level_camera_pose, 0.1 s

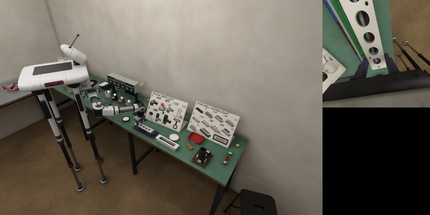R -214 1165 1394, -16 98 12, -62 -1 -78, 46. Base. Camera 1247, 0 57 82, 100 0 0
R447791598484598512438499422046 B500500500

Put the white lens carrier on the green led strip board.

R449793605484598513438501422036
